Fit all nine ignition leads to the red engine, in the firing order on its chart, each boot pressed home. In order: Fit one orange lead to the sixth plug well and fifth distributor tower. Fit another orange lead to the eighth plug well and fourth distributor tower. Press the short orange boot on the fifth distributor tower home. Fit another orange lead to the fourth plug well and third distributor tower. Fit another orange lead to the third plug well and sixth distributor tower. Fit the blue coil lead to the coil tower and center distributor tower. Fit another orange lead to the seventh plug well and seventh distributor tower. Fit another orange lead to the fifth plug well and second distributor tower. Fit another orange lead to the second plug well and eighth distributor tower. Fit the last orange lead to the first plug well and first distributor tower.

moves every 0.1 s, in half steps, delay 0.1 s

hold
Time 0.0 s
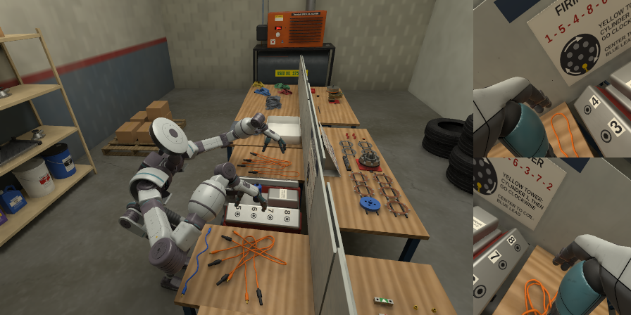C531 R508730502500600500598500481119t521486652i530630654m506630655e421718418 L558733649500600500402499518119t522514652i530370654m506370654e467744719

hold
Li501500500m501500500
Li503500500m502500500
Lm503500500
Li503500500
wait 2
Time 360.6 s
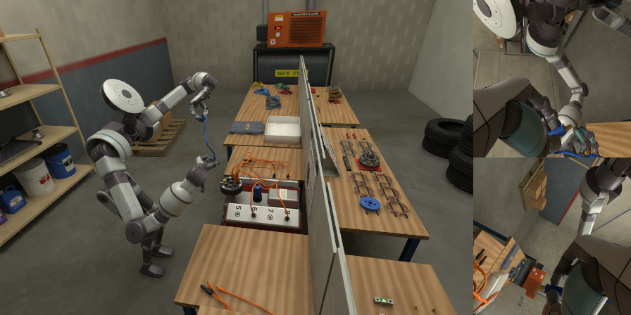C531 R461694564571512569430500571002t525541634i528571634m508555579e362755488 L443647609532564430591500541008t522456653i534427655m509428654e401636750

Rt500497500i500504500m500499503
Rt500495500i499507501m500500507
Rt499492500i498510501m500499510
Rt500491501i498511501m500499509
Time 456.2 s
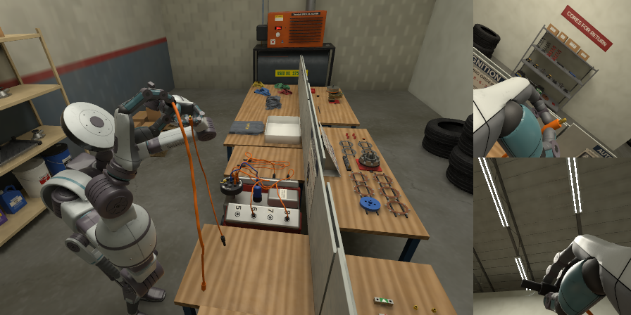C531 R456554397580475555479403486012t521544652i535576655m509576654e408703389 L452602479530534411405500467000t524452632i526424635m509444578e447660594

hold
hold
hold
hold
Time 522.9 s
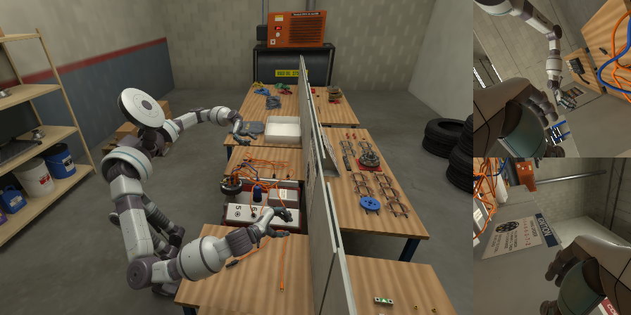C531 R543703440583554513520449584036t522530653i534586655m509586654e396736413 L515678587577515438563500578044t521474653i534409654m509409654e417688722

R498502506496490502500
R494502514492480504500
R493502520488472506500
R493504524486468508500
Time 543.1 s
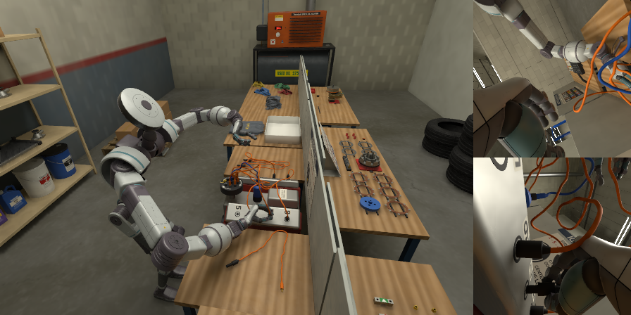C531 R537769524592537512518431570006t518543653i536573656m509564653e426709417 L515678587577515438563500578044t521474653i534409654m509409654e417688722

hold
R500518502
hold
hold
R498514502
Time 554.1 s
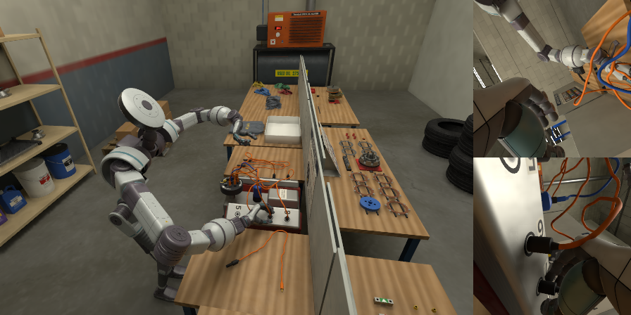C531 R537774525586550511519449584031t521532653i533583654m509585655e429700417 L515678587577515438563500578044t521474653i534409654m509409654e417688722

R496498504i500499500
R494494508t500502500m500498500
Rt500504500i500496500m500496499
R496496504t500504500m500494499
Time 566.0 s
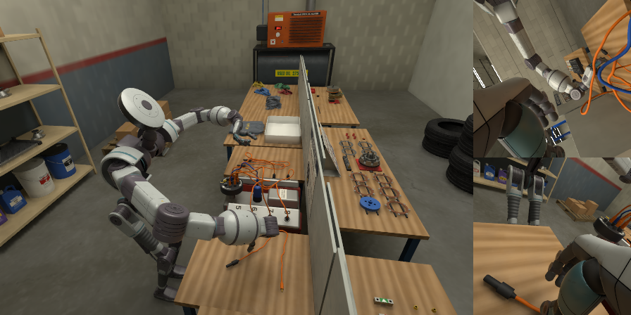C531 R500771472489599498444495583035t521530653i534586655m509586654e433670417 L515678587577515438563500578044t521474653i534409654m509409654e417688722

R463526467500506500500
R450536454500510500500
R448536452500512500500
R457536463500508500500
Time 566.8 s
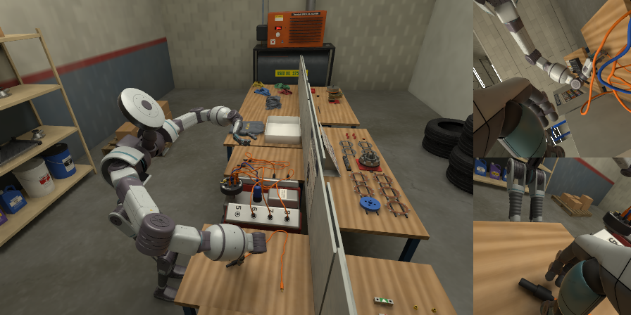C531 R487782460489599499451496587035t521530653i534586655m509586654e421674407 L515678587577515438563500578044t521474653i534409654m509409654e417688722

R498520498
R500520498
R500518498
R498514500
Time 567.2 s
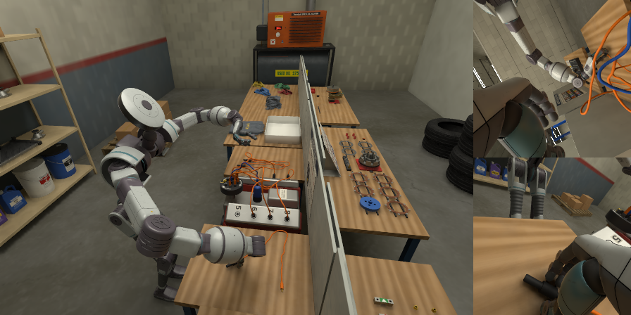C531 R487786460489599499451496587034t522531653i534586655m509586654e421676407 L515678587577515438563500578044t521474653i534409654m509409654e417687722

hold
hold
hold
R498508500t499499501m500501501
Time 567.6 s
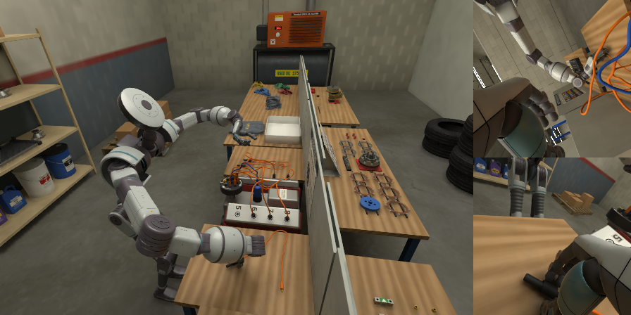C531 R486786460490599498451497587035t522530653i534586655m509585654e421676407 L515678587577515438563500578044t521474653i534409654m509409654e417688722

R498506500t499500501i500497500m500499501
Rt500504500i500493499m500496500
R500506498t500505500m500495500
Rt500506500i500494500m500495500
R498506500i500496500m500495500
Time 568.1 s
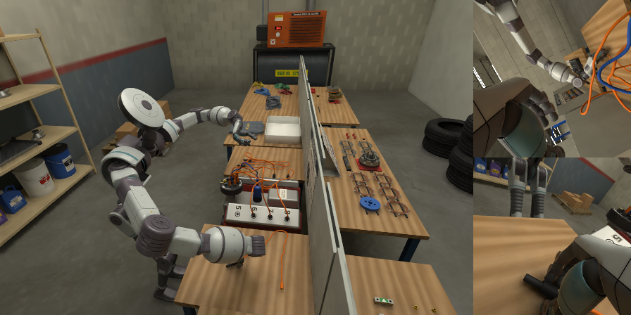C531 R487785460490599498451496587027t522532654i534579654m509581655e421676407 L515678587577515438563500578044t521474653i534409654m509409654e417688722

Rt500506500i500496500m500495500
Rt500507499i500495500m500495500
Rt500508499i500495500m500495500
Rt500508499i500495500m500495500
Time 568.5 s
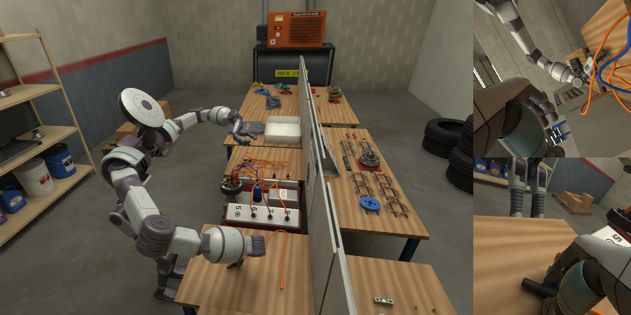C531 R486785460490599498451496587019t521535654i534574655m509575655e421676407 L515678587577515438563500578044t521474653i534409654m509409654e417688722

Rt500502500i500500499m500495500
Rt501514496i499494497m500495497
Rt502527491i498488496m499490495
Rt504538485i497483494m499486492
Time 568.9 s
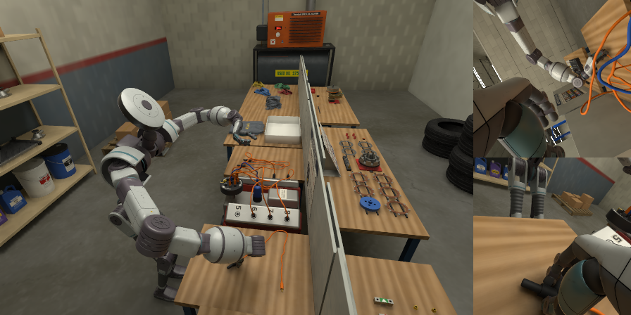C531 R486786460489599498451496587015t521537653i534573654m509572654e421676407 L515678587577515438563500578044t521474653i534409654m509409654e417688722

Rt504535486m499486493
Rt504535486i496482493m499485493
hold
hold
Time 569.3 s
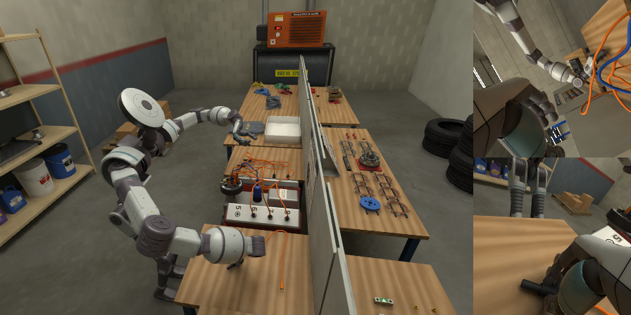C531 R486786460489599498451496587013t521539653i534573655m509572654e421676407 L515678587577515438563500578044t521474653i534409654m509409654e417688722

R498482502
R500458502
R502442502t504532488i497482494e490470494
R498440502502502500500t503526491i498485495m500488495e486470492
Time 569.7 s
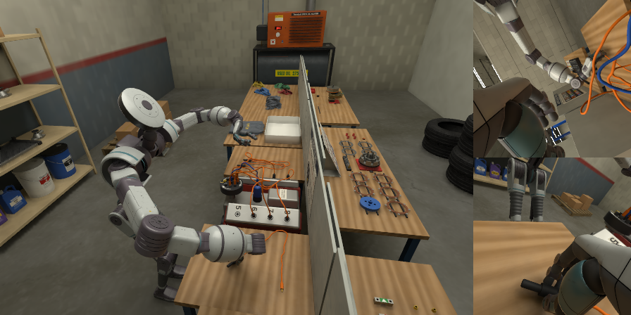C531 R487779460489599499451496587013t521539653i534573655m508572654e419673406 L515678587577515438563500578044t521474653i534409654m509409654e417688722

R500438506508506500500t503525492e478478487
R502434510514508496500t503526492e471484483
R501432518522512495500t503528490i497485494m499487494e463492479
R503426522528516493500t504532489i496483494m498485494e453496474
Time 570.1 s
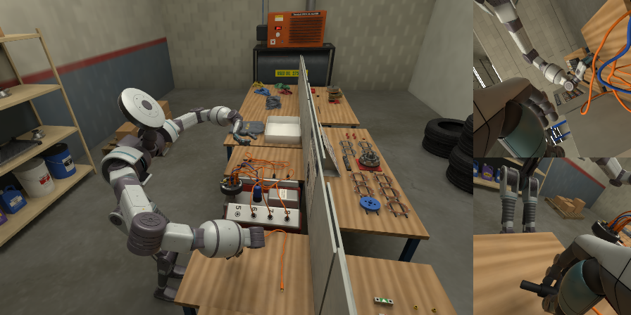C531 R487767462491599506455491589014t521539653i535573655m510573654e415669404 L515678587577515438563500578044t521474653i534409654m509409654e417688722

R501424524532518491500t504535486i496481493m498483492
R501422522532520491500t504536486
R499424516532520491500i496480492m499483491
R500422510534518491500t505537485
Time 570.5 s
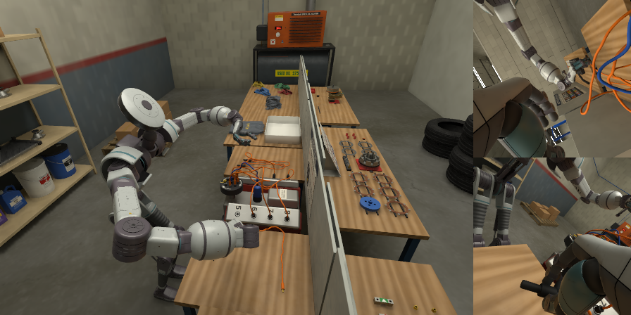C531 R488748468500595531468471590013t521539653i535572655m509572655e401669397 L515678587577515438563500578044t521474653i534409654m509409654e417688722

R498420502534518491500
R498420498534520491500e437506478
R496420496534520491500e437506480
R496420496534518491500e439510482
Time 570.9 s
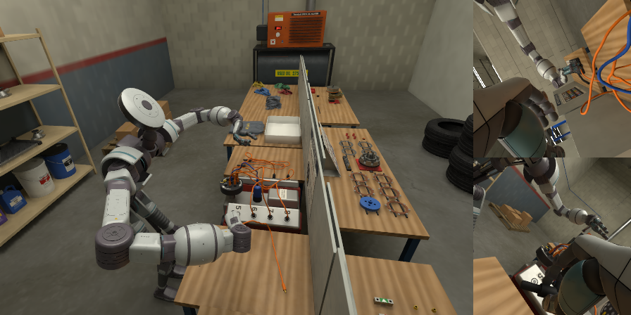C531 R488733469510586549477454586013t521539653i536572655m510572655e391670393 L515678587577515438563500578044t521474653i534409654m509409654e417688722

R496420496534518491500e441512484
R496420496534518489500e440508486
R496418496532520489500
R496420496532520491500
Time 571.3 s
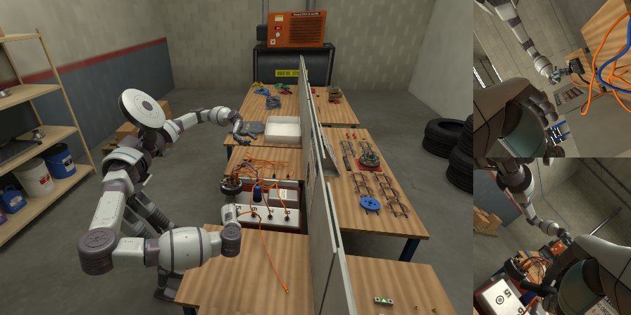C531 R488712469525570567485434574013t521539653i536572655m510572655e376672389 L515678587577515438563500578044t521474653i534409654m509409654e417688722

R496422498534518491500
R496422498534518489500
R496424498534520491500
R496422498534520491500
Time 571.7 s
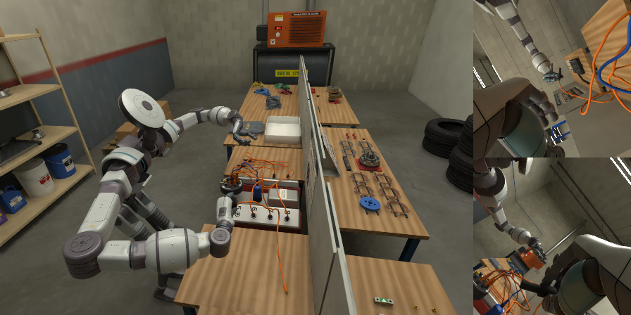C531 R487695469539551577490419558013t521539653i536572655m510572655e366675388 L515678587577515438563500578044t521474653i534409654m509409654e417688722

R496422500534520489500e458498497
R496422502532518489500e464498499
R496422502532518489500
R496426500532520491500
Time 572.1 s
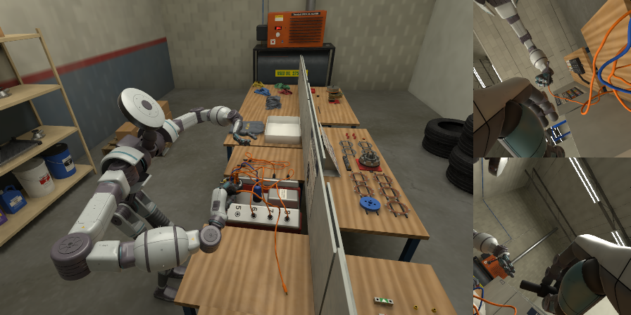C531 R487677469553529580491409539013t521539653i536572655m510572655e358675387 L515678587577515438563500578044t521474653i534409654m509409654e417688722

R498426500532520491500
R496428502530518489500
R498442502526514491500
R498456502520510493500
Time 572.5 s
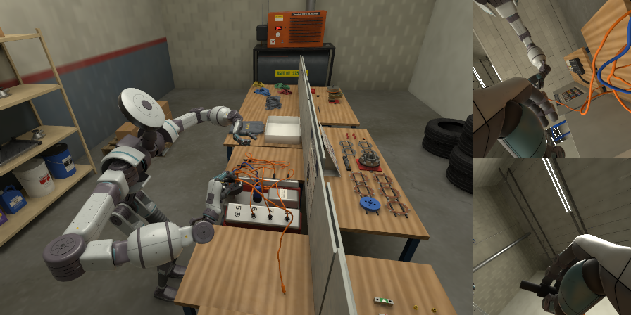C531 R487661469564509577489403521013t521539653i536572655m510572655e353675387 L515678587577515438563500578044t521474653i534409654m509409654e417688722

R500464502516510495500
R500468502514508496500
R498468500512508496500
R498466502512508494500 L498496496t500502500i500498500m500498500
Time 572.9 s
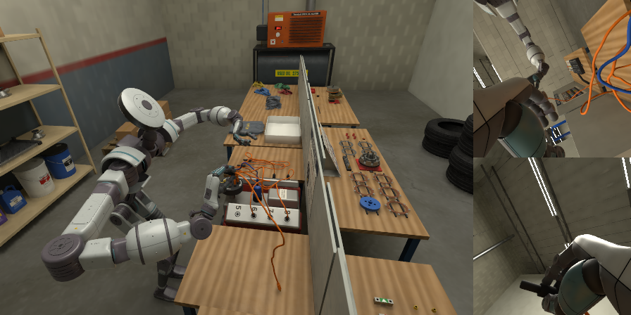C531 R487654469568500573488401511013t521539653i536572655m510572655e352675387 L515678587577515438563500578044t521474653i534409654m509409654e417688722

R498462502514508494500 L491478478t500503500i500497500
R498462502514508494500 L484460453m500498500
R498462500514508496500 L478442433i500499500
R500460500514508496500 L475434423
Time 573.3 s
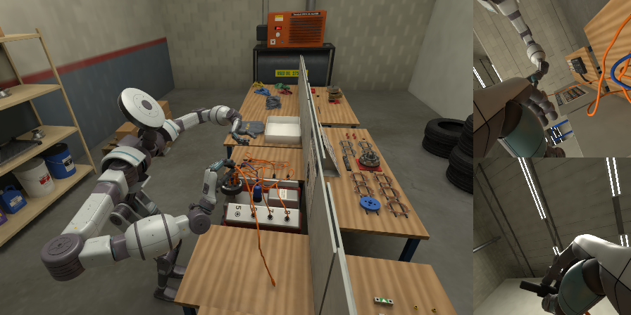C531 R487645470572491568485401502013t521539653i536572655m510572655e352675387 L512670579577515438563500578049t521477653i534407654m509407654e424688719

R498458500512508494500 L471430419
R498456502512508494500 L471434415
R498456502514508496500 L469450409
R500456502514508496500 L465468403
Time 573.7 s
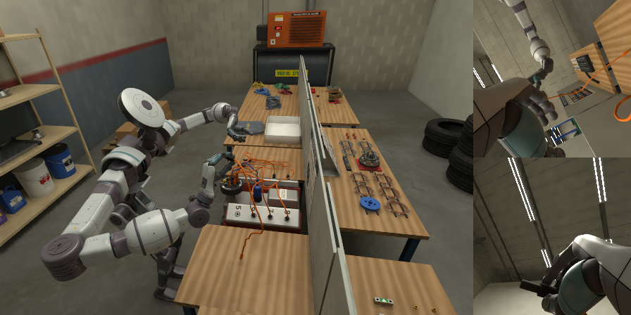C531 R487637470575483564483402494013t522539653i536572655m510572655e352675387 L507658563577515438563500578050t521477653i534407654m509407654e435685713

R500448500514508494500 L463486399
R498436502512508494500e512488498 L463496397500502500500
R498418502508506496500e510484498 L464502395
R498400502504504498500e512482500 L463502397
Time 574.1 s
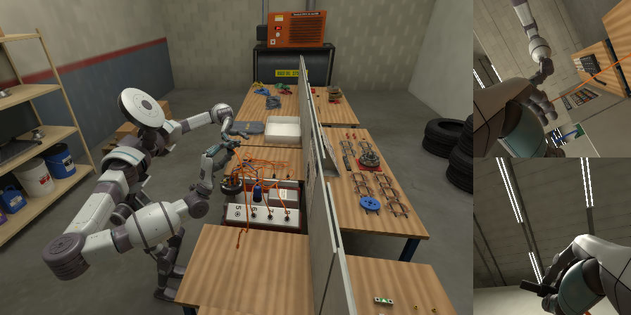C531 R487622470578475557479403486013t522539653i536572655m510572655e355673387 L499655539577515438563500577050t521477653i534407654m509407654e456679697

R500392500502502500500e514484500 L463504397
R498388500e516480499 L464500395
R498390498e520478501 L464502395
R498388500e524476503 L464502395
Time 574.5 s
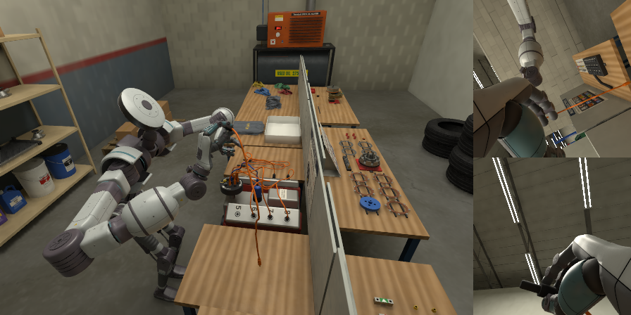C531 R487599470578475557479403485013t522539653i536572655m510572655e359669387 L492655517576515437563500577050t521477653i534407654m509407654e473681676

R498388498e528472505 L465502397
R498388500 L465502397
R498388500 L463504397e548516374
R498388498 L464508395e540512375
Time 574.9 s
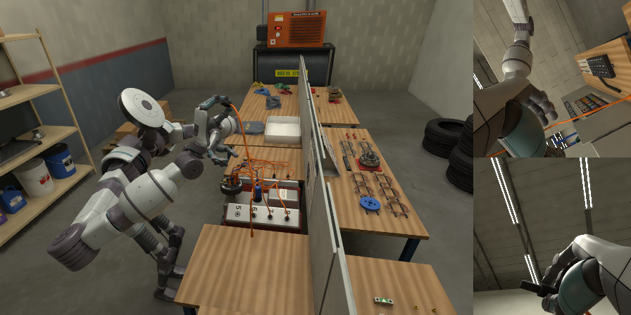C531 R487578470579475557480403485013t522539653i536572655m510572654e363664388 L485655497576515437564500577050t521477653i534407654m509407654e483683656

R498388498 L465516397e530516377
R498388500 L465526399e522528381
R500388500 L467534403e514534384
R500392500 L467538407
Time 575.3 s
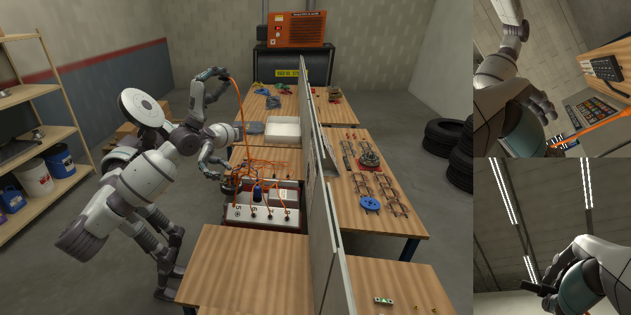C531 R487552470578475557479403486013t522539653i536572655m510572654e374654390 L477659473576515437563500577050t521477653i534407654m509407654e491688624

R498406500 L473536419e497564396
R498426498 L478528437500502500500e491562416
R500458498 L489518466e492538454
hold
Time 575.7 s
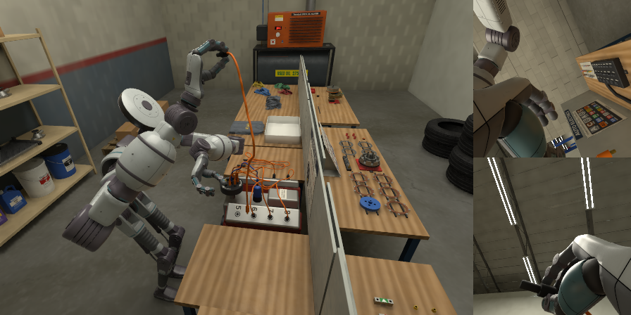C531 R487536469579475556479403486013t522539653i536572655m510572654e379647393 L473665459576515437564500577050t521477653i534407654m509407654e490698607

L500502502
L500500502
hold
hold
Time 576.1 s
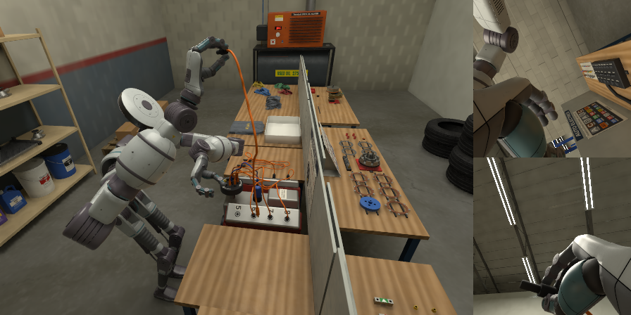C531 R487536470579475556479403485013t522539653i536572655m510572654e379647393 L473665459576515437564500577050t521477653i534407654m509407654e490698607

R500502498
R500502498 L502500498
hold
L500500500
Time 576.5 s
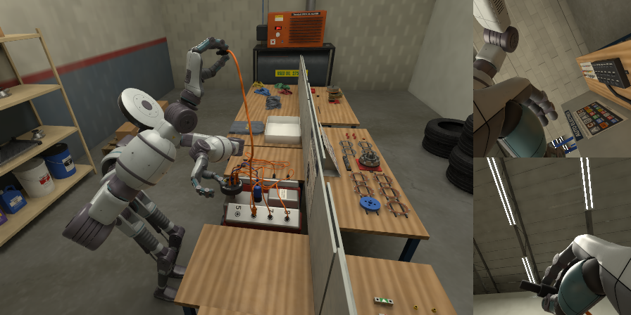C531 R487537469579474556479403485013t522539653i536572655m510572654e379647393 L473665459576515437564500577050t521477653i534407654m509407654e490698607

hold
hold
hold
hold
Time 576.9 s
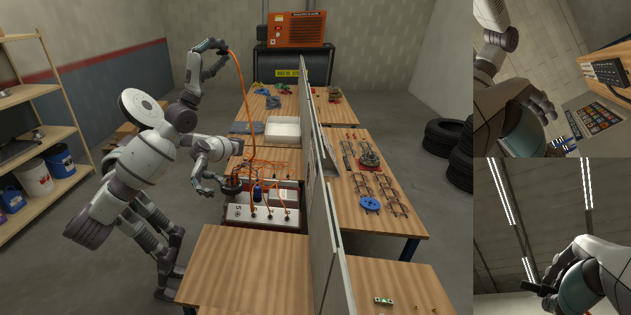C531 R487537469579474556479403485013t522539653i536572655m510572654e379647393 L473665459576515437564500577050t521477653i534407654m509407654e490698607

hold
hold
hold
hold
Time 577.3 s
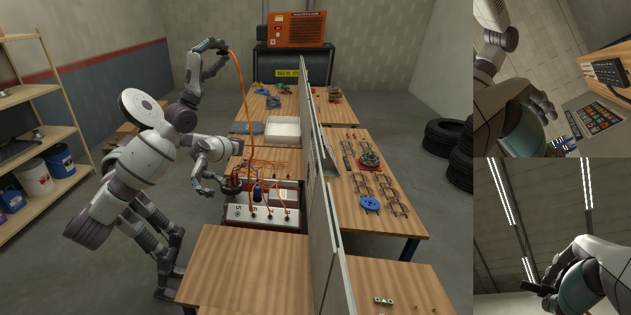C531 R487537469579474556479403485013t522539653i536572655m510572654e379647393 L473665459576515437564500577050t521477653i534407654m509407654e490698607

hold
hold
hold
hold
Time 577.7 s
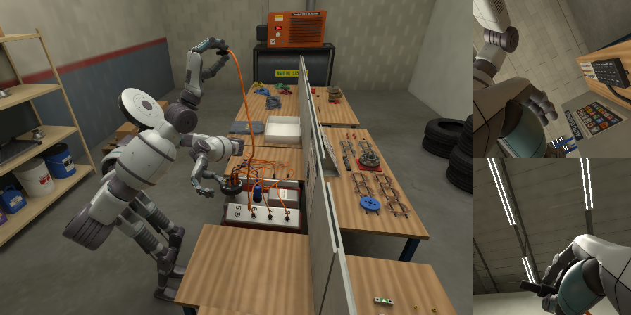C531 R487537469579474556479403485013t522539653i536572655m510572654e379647393 L473665459576515437564500577050t521477653i534407654m509407654e490698607

hold
hold
hold
hold
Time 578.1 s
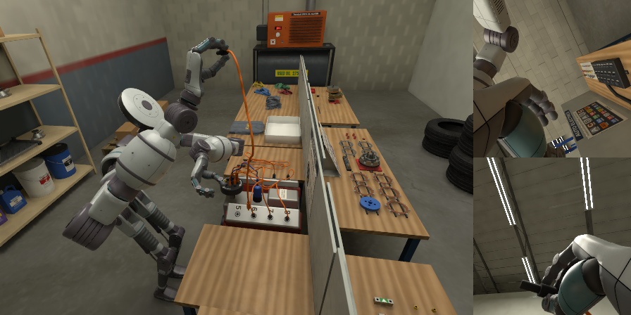C531 R487537469579474556479403485013t522539653i536572655m510572654e379647393 L473665459576515437564500577050t521477653i534407654m509407654e490698607

hold
hold
hold
hold
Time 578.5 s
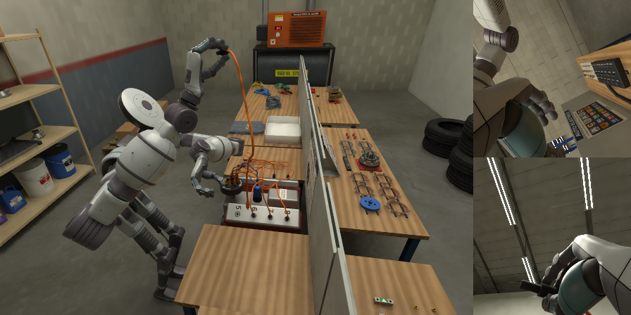C531 R487537469579474556479403485013t522539653i536572655m510572654e379647393 L473665459576515437564500577050t521477653i534407654m509407654e490698607

hold
hold
hold
hold
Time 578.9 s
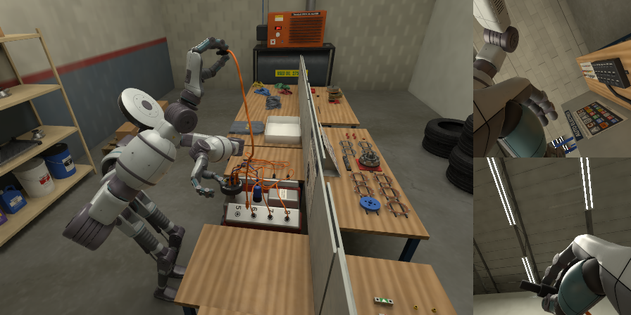C531 R487537469579474556479403485013t522539653i536572655m510572654e379647393 L473665459576515437564500577050t521477653i534407654m509407654e490698607

hold
hold
hold
hold
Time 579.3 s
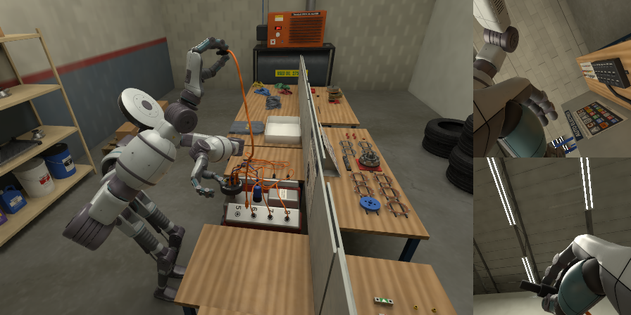C531 R487537469579474556479403485013t522539653i536572655m510572654e379647393 L473665459576515437564500577050t521477653i534407654m509407654e490698607

hold
hold
hold
hold
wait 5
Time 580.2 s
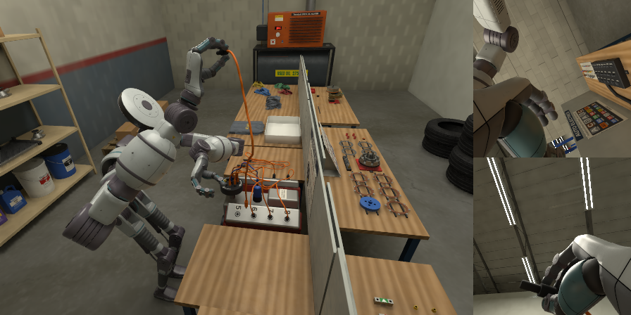C531 R487537469579474556479403485013t522539653i536572655m510572654e379647393 L473665459576515437564500577050t521477653i534407654m509407654e490698607

hold
L518512505502510500500t500498500i500502500m500502500
L538524511502520498500t500495500i500505500m500505500
L557532518502528498500e503466592
R502498504500500500500 L563534520502532498500t501489498i499505499m500504499e505434600
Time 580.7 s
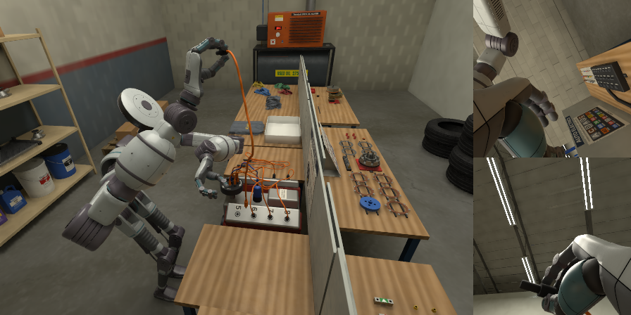C531 R487537469579474556479403485013t522539653i536572655m510572654e379647393 L479670460568515428573498569042t521473653i534411654m509411654e490696618

R500498502 L553526518500526500500t500501500i500501500m500501500e503422582
L538520513500520500500t501495500i500503500m500503500e500426556
L530516507502516498500t501483497i499509499m500509498
L530516507502516500500t500502501i500499501m500499501e497440530
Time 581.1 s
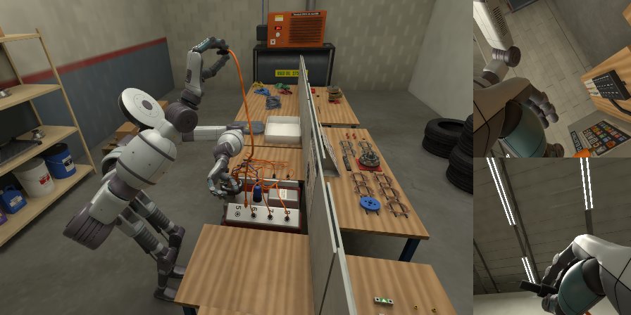C531 R487536469579474556479403485013t522539653i536572655m510572654e379647393 L487674463556515418583497556030t522465652i533415654m509415654e490681631

L536516505502514500500i500497501e497482516
L542516501502516500500i501494501
L542518495502518498500m500498500
L535516483500514500500
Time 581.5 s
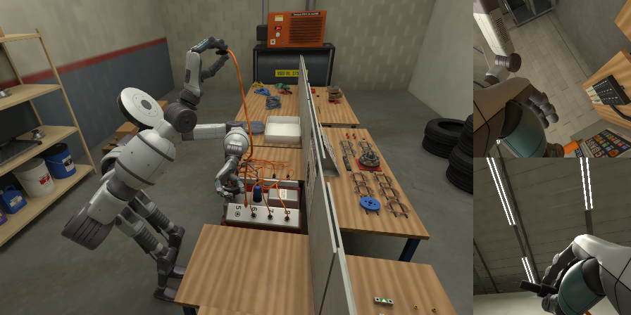C531 R487536470579474556479403485013t521539653i536572655m510572654e379647393 L495678463546516413589496546039t521472653i534412655m509412655e490687631

L527508469498508500500
L521502461
L517500463
L511498476
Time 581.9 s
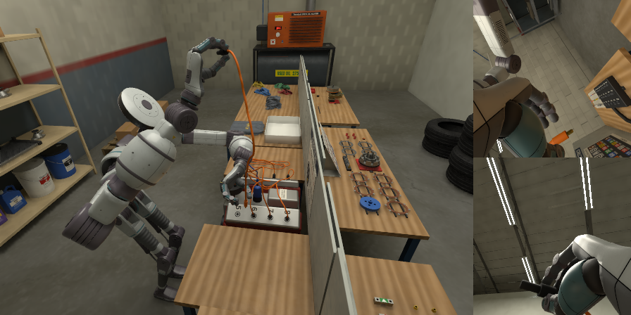C531 R487536469579474556479403485013t521539653i536572655m510572654e379647393 L500679456543515411590496543040t521472653i534412655m509412654e490694622

L504500492
hold
hold
hold
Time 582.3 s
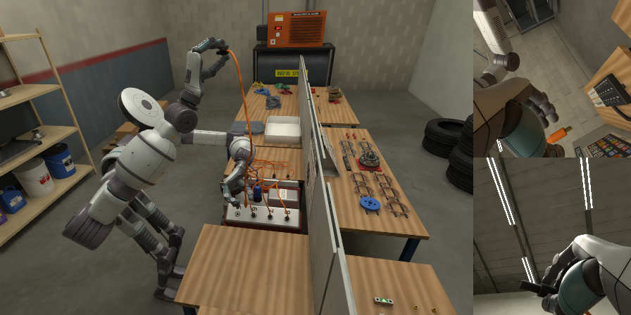C531 R487536469579474556479403485013t521539653i536572655m510572654e379647393 L500679455543515411590496543040t521472653i534412655m509412654e490694621

hold
hold
L498500500
hold
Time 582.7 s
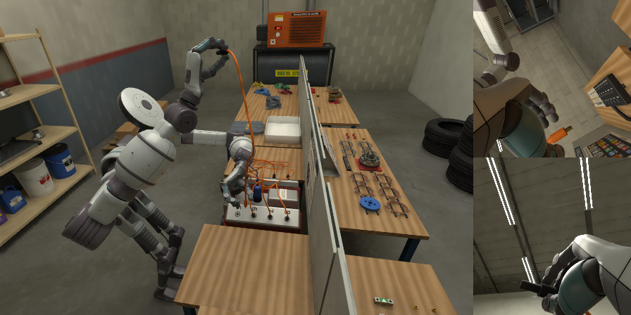C531 R487536469579474556479403485013t521539653i536572655m510572654e379647393 L500679455543515411590496543040t521472653i534412655m509412654e490694621

hold
hold
hold
hold
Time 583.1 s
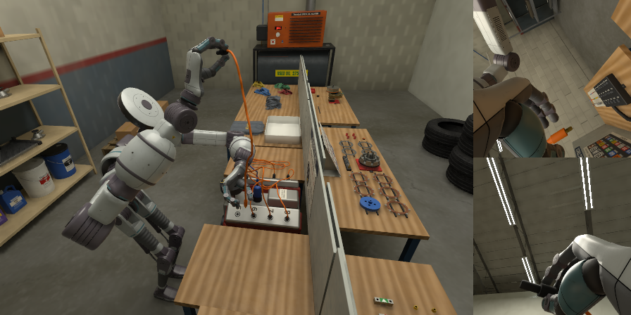C531 R487536469579474556479403485013t521539653i536572655m510572654e379647393 L500679455543515411590496543040t521472653i534412655m509412654e490694621

L504498496506500504500t500496500i500504500m500503500
L506496492512500508500t500494500i500506500m500505500
L506494490514500510500i500506500m500505500
L504498490512500508500t500498500i500502500m500501500
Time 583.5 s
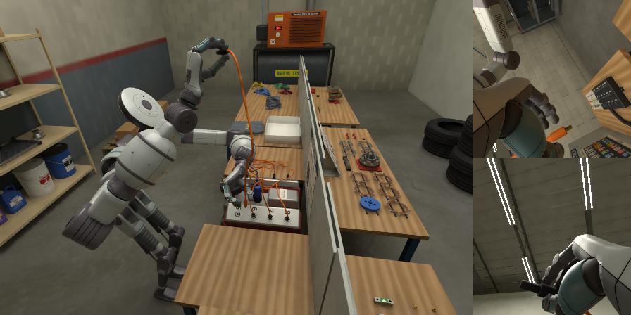C531 R487536469579474556479403485013t521539653i536572655m510572654e379647393 L501678454542523412590498543030t521467653i534417655m509416654e491689619

L502500494508500506500t500493498i500504499m500503499
Lt500499500i500501500m500501500
L502498502m500502500
Li500501500
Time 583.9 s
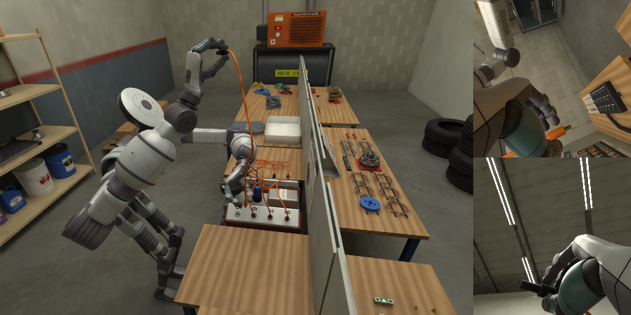C531 R487536469579474556479403485013t521539653i536572655m510572654e379647393 L501679453541527413590499543026t521465653i534419655m509418654e491687618

Lt500497500i500505500m500504500
Lt500495500i500506500m500505500
Lt500495500i500505500
Lt500495500i500506500m500505500
